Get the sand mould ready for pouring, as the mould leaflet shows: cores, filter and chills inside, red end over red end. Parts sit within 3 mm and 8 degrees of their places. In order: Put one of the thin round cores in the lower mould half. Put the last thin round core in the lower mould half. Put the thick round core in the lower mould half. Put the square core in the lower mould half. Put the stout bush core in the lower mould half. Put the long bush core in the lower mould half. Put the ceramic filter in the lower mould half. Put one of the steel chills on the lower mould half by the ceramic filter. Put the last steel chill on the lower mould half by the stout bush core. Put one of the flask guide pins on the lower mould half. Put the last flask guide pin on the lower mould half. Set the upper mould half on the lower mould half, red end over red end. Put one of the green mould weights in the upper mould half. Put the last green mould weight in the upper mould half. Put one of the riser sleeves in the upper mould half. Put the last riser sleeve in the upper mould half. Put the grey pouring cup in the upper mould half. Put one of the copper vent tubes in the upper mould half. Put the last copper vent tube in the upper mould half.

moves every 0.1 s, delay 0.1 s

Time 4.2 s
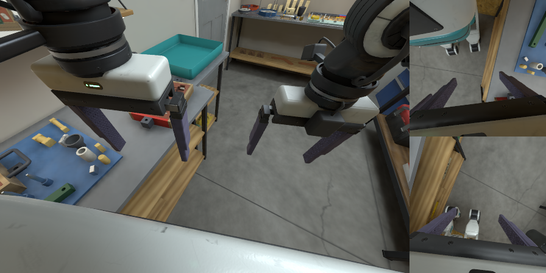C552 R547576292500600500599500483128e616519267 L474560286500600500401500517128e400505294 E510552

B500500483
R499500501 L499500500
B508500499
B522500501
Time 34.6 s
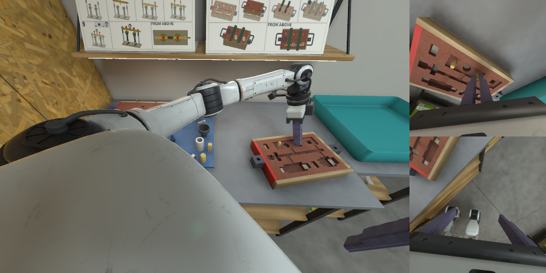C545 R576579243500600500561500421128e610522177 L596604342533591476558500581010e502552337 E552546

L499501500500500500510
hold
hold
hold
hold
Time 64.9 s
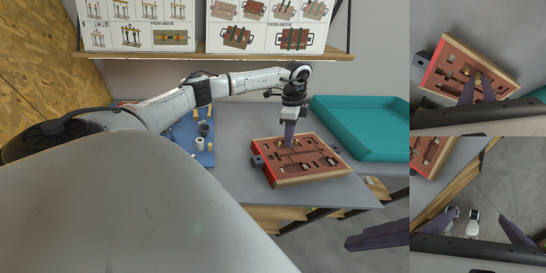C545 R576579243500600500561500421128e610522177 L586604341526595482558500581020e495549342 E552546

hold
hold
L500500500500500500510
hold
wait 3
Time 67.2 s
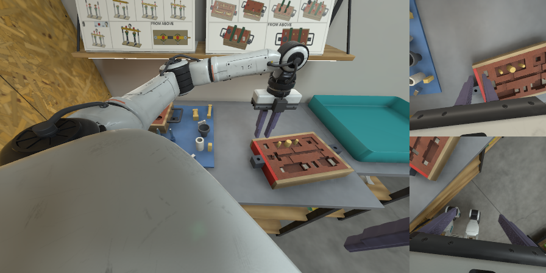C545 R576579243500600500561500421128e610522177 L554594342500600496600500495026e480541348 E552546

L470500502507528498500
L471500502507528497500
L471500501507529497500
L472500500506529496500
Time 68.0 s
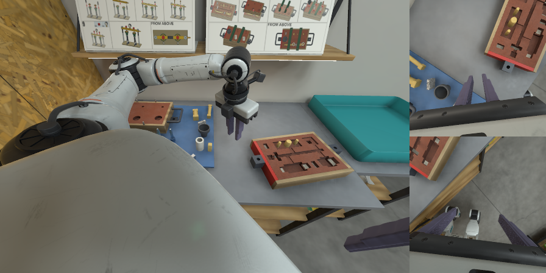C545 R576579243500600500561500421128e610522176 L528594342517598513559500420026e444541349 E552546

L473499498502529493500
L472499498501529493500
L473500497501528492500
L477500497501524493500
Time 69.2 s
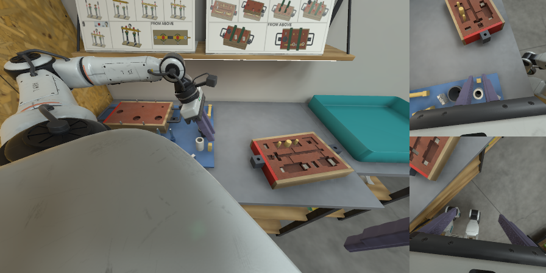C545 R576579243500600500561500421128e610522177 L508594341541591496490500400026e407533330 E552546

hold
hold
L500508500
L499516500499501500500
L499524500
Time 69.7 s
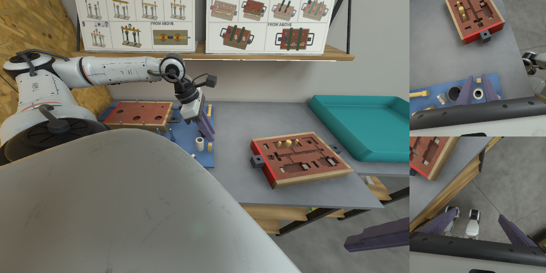C545 R576579243500600500561500421128e610522177 L508595341541591496491500400026e406533330 E552546

L499528500500501500500
L499524499
L500516500
L500508500
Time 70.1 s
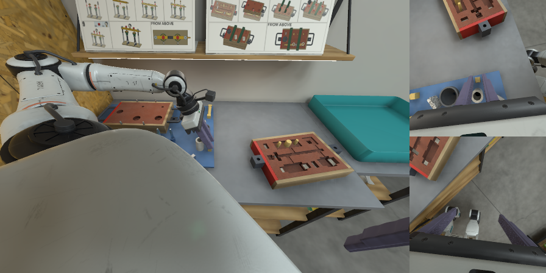C545 R576579243500600500561500421128e610522177 L507606340540591495489499401026e407533330 E552546

hold
hold
L500499500500500500473
hold
hold
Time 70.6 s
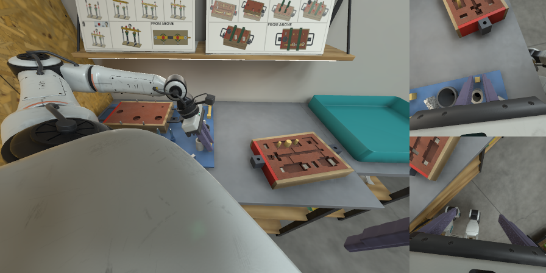C545 R576579243500600500561500421128e610522177 L507608340540591495489499401026e407533330 E552546

hold
hold
hold
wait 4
L502490501
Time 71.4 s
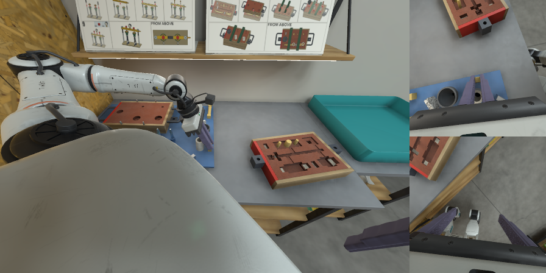C545 R576579243500600500561500421128e610522177 L507608340541591495489499401015e407533330 E552546

L506479501
L518472501500499500500
L533470502500497500500
L545476503500496500500
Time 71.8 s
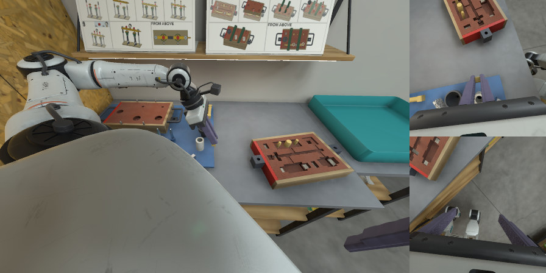C545 R577579243500600500561500421128e610522177 L513598341541591496490500400015e410534332 E552546

L551483503500496500500e550512532
L554489503500496500500e555508528
L555492504501496500500
L555495503501496499500
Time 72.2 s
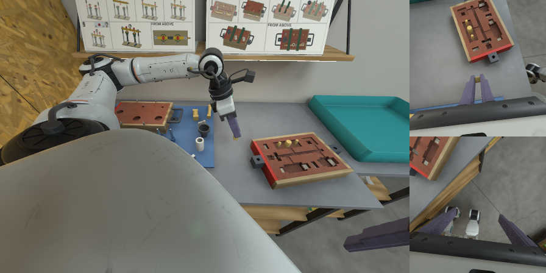C545 R577579243500600500561500421128e610522177 L535592342540592497496499400015e431539345 E552546

L555495503501496499500
L555496503501495499500
L555497503500495499500
L554497504500496499500
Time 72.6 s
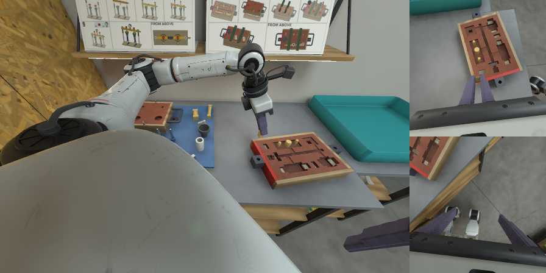C545 R576579243500600500561500421128e610522177 L560590343540592501503499400015e456542351 E552546

L555497504501496499500e553496494
L555498503501495499500e553495490
L555498504501495499500e552496486
L555501504501496499500e550495482
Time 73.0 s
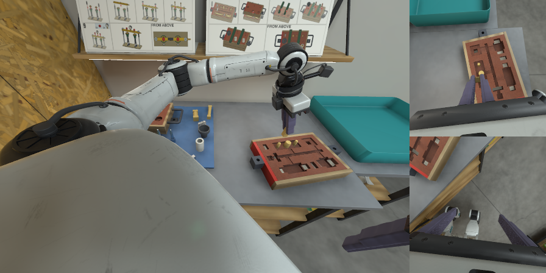C545 R577580243500600500561500421128e610522177 L584589344539592503509499400015e480541348 E552546

L554503504501496499500e551495477
L551509504501496499500e547500473
L546516504501496499500
L530520504
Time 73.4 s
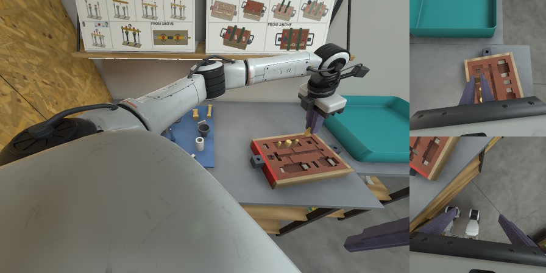C545 R576579243500600500561500421128e610522177 L606591346539592505515499401015e503539338 E552546

L514519503
L504513503
L501505501500500499500
hold
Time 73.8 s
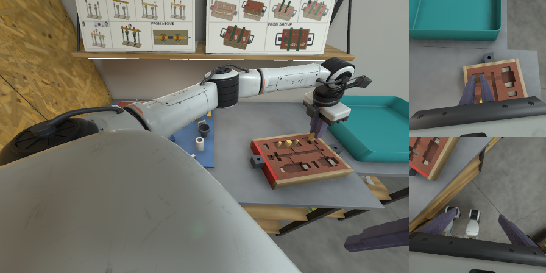C545 R576579243500600500561500421128e610522177 L612597346540592506516500401015e512541331 E552546

hold
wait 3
L500501500
L501501500
L501502499
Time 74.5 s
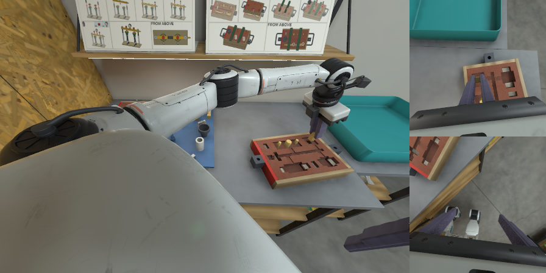C545 R576579243500600500561500421128e610522177 L612597346540592506517500401015e511542332 E552546

L501504499
L500505500
L500505500
L500506500
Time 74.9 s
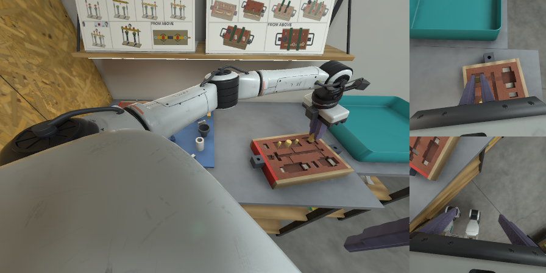C545 R576579243500600500561500421128e610522177 L613599346540592506516500401015e511542331 E552546

L500506500
L500506500
L500505500
L500505500
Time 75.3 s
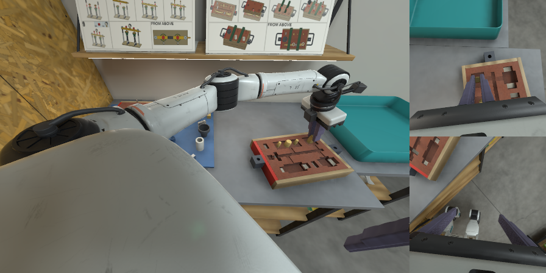C545 R576579243500600500561500421128e610522177 L613601346540592506516500401015e511543331 E552546

L500505500
L500506500
L500506500
L500504500
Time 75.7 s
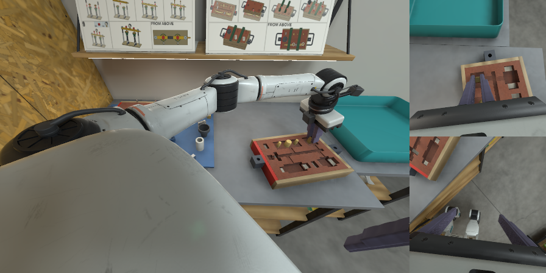C545 R576579243500600500561500421128e610522177 L613604346540592506516500401015e511545331 E552546

hold
hold
L500501500500500500510
L500501500500500500509
hold
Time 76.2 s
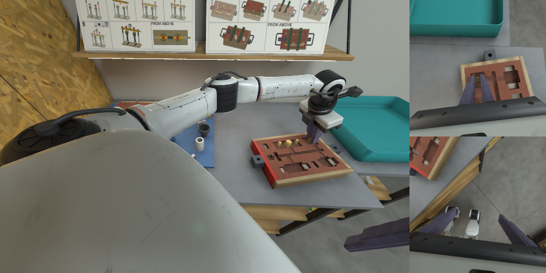C545 R576579243500600500561500421128e610522177 L613604346540591507516500401016e511545331 E552546

hold
L500496500
L500489500
L496482502500499500500
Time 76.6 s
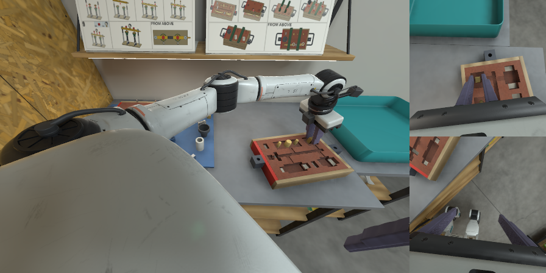C545 R576579243500600500561500421128e610522177 L613603346540592507516500401024e511545331 E552546

L488479505500496499500
L475481510500491499500
L462487516501486498500
L453492520501483497515
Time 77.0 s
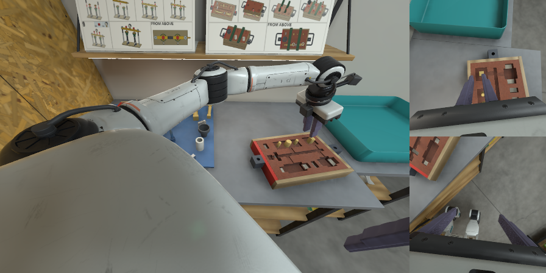C545 R576579243500600500561500421128e610522177 L605595349540591511526500403024e505542337 E552546

L448496521500482498500
L447498522501482498500
L448500522501482498500
L447501522501481498500
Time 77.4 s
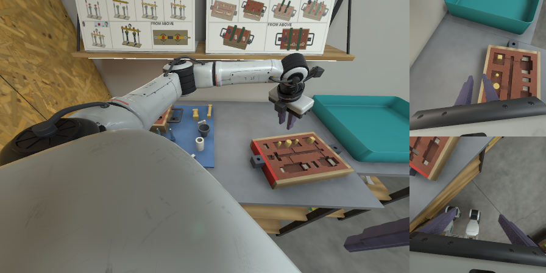C545 R576579243500600500561500421128e610522177 L583593359540588524551500414037e484541347 E552546

L447500522501481498500
L447500521502481499500
L447500521502482499500
L447501522502482499500
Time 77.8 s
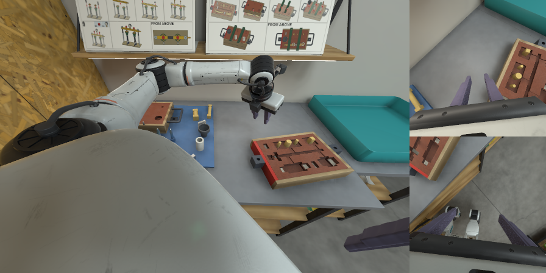C545 R576579243500600500561500421128e610522176 L559593368535586537573500432039e464542351 E552546

L446501522502481499500
L446500521502481499500
L446500521503481499500
L446500521503481500500
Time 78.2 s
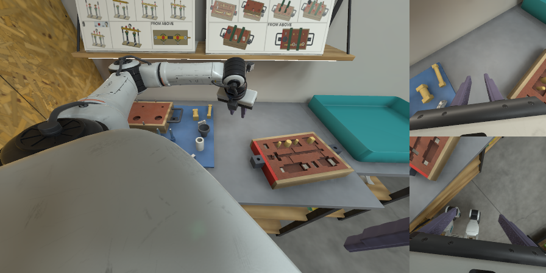C545 R576579243500600500561500421128e610522177 L536593377525584548589499455039e446542350 E552546

L446500521502482500500
L446500520503482500500
L445500520503481500500
L447500519503482500500
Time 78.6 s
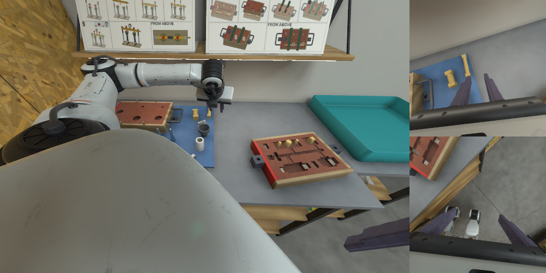C545 R576579243500600500561500421128e610522177 L512593386511581557598500481039e431540345 E552546

L449500519503483500500
L457500516502485501500
L469500511501489501500
L482501506501494501500
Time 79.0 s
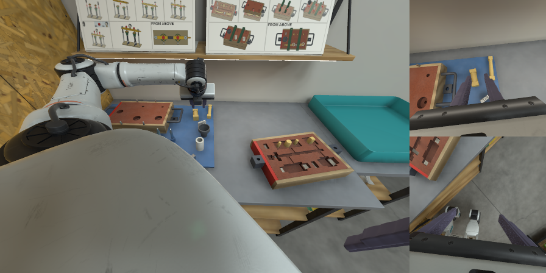C545 R577579243500600500561500421128e610522177 L492593394497579561600500505039e420538340 E552546

hold
L499500500
L501500500500500500500
hold
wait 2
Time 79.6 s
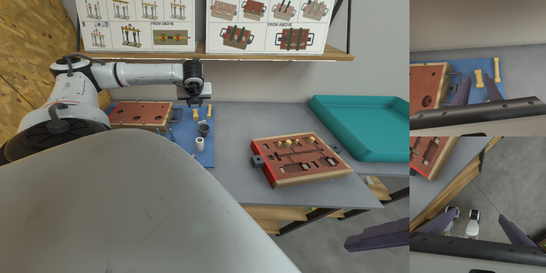C545 R576579243500600500561500421128e610522177 L489594395495579561600500508039e418538339 E552546

L501508499
L501518499500499500500
L501527499
L501531499
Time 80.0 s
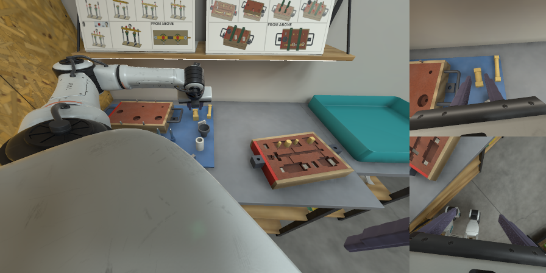C545 R576579243500600500561500421128e610522177 L489599394494579561600500509039e419538339 E552546

L500527500
L500518500
L500509499
L500503500
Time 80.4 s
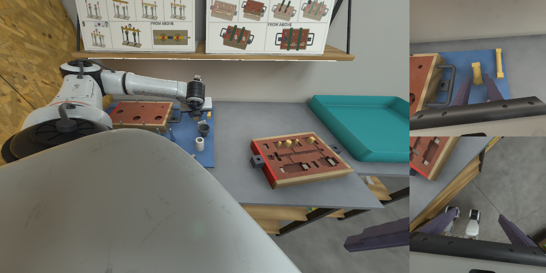C545 R576579243500600500561500421128e610522177 L489609394494579561600501509039e421540340 E552546

hold
L500500500500500500461
hold
hold
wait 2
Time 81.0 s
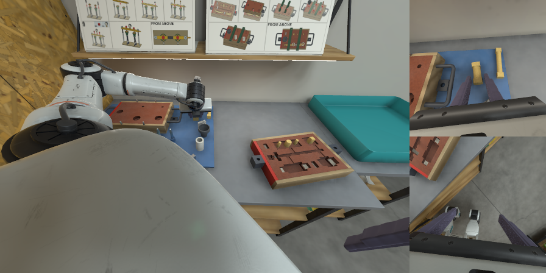C545 R576579243500600500561500421128e610522177 L489609394494579561600500509028e421540340 E552546

hold
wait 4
L501490499
L503480498500502500500
L514473492500506500500
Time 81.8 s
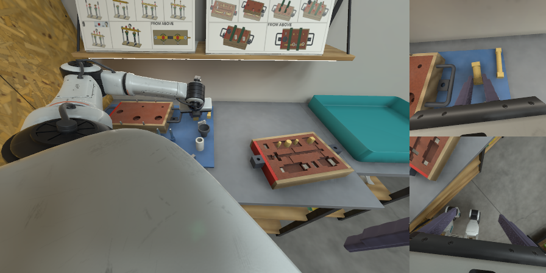C545 R576579243500600500561500421128e610522176 L489608394494579561600500509027e421540340 E552546

L527470485500509500500
L538475478500513500500
L544483475500515500500e519500511
L547489473500516500500e523500512
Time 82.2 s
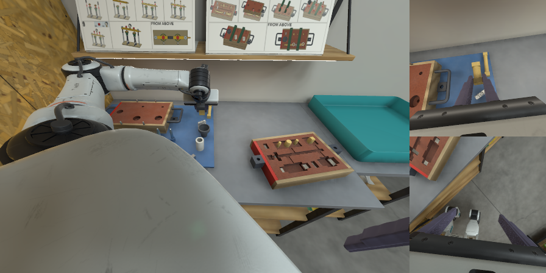C545 R576579243500600500561500421128e610522177 L500596388502579561600500496027e423540342 E552546

L549493472500517500500e525500512
L548496472500517500500e526504510
L548496472500517499500e529505509
L548498471500517499500e530504508
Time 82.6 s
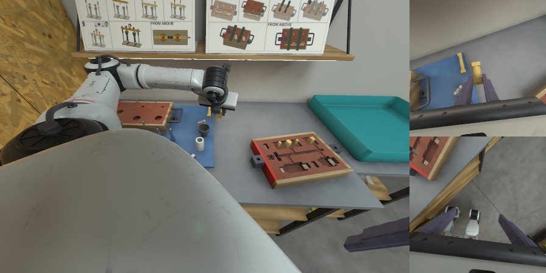C545 R576579243500600500561500421128e610522177 L521593376517579559596501471027e435541347 E552546

L549497471500517499500e530501508
L548497471500517500500
L548497471500518500500
L548497470500517499500
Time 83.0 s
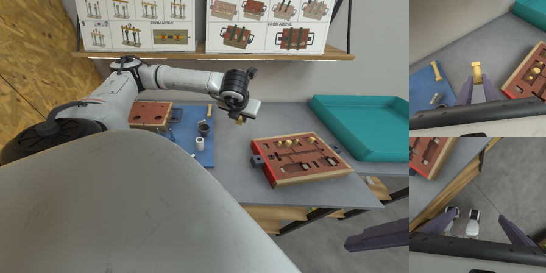C545 R576578243500600500561500421128e610521177 L542591363532579553585501448027e449541350 E552546

L547498470500517499500
L547497471500517499500
L548497470499517499500
L547497470500517500500e533498497
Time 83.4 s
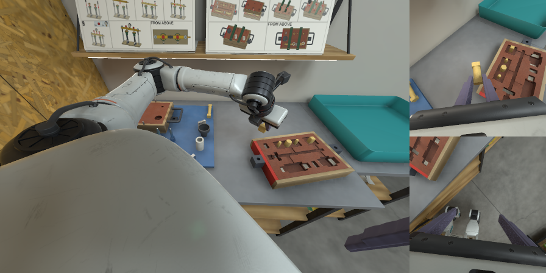C545 R576578243500600500561500421128e610521177 L563590350544579543569501428027e464543351 E552546

L546497470500517500500e533498495
L547497470500517499500e533500493
L547498469500518499500e534499491
L546500470500517499500
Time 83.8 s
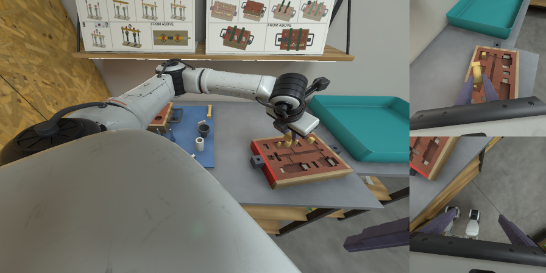C545 R576579243500600500561500421128e610522177 L583590337553579530548500412027e480543348 E552546

L545503470500517499500
L542511472500516499500
L536517476500513499500
L522520485500508499500
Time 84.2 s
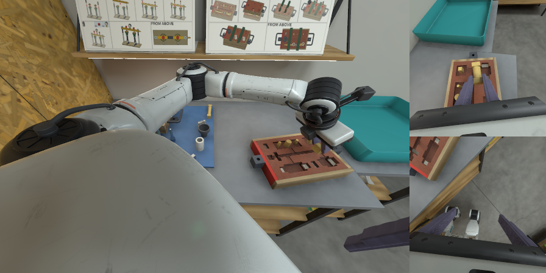C545 R576579243500600500561500421128e610522177 L603591324559579515524500403027e494544343 E552546

L509519494500504499500
L502511499
hold
hold
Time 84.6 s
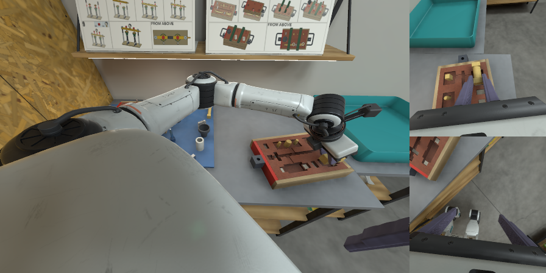C545 R576579243500600500561500421128e610522177 L609598319561579510516500401027e498548340 E552546

hold
L500500501
hold
hold
hold
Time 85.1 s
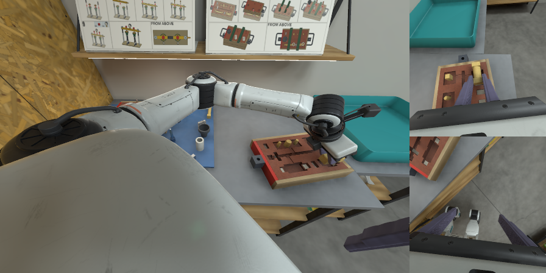C545 R576579243500600500561500421128e610522177 L609599320561579510516500401027e498548340 E552546

L500500500
L500502501
L500503501
L500504501
L500505500
L500506500
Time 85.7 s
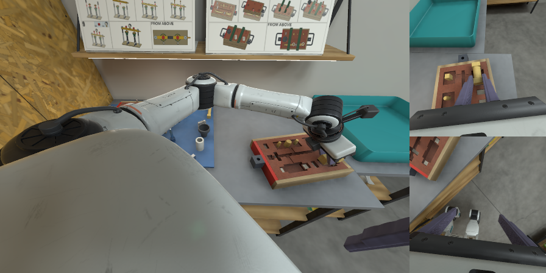C545 R576579243500600500561500421128e610522177 L609600320561579510516500401027e498548340 E552546

L500505500
L500506500
L500506500
L500506500
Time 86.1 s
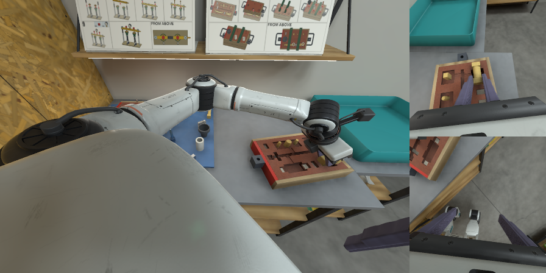C545 R576579243500600500561500421128e610522177 L610602320561579510516500401027e498550340 E552546

L500504500
hold
hold
L500500500500500500510
L500500500500500500509
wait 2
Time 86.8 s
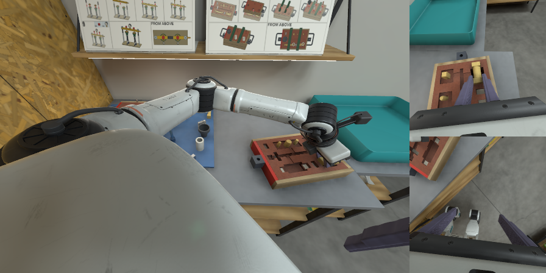C545 R576579243500600500561500421128e610522177 L610604320561579510516500401027e498551340 E552546

hold
hold
L500496500
L500489500
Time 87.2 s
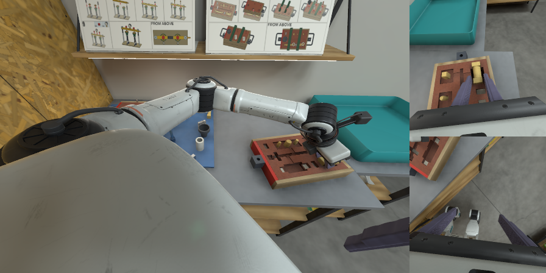C545 R576579243500600500561500421128e610522177 L610604320561579510516500401036e498551340 E552546

L494482505500498500500
L484479512500494500500
L472482521500489500495
L462488529500486500500e470490515
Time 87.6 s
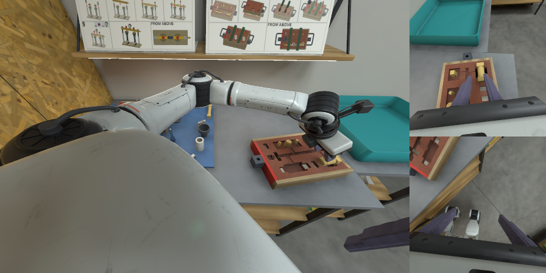C545 R576579243500600500561500421128e610522177 L605596323560578514523500403036e496548342 E552546

L455493533500484500500
L453497534500482501500
L453499535499482501500
L452500535500482501500
